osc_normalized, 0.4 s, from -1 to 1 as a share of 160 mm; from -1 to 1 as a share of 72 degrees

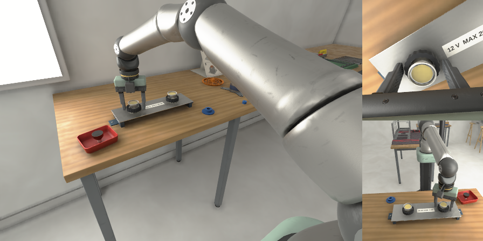R 744 -1 50, 0 0 -100, -42 -91 0, 67. Base. Camera 85 203 401, 71 -47 -53, -54 -84 2

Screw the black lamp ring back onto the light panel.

[0.000, 0.002, -0.004, -0.001, 0.000, 0.005, 0.51, 0.000, 0.000, 0.000]
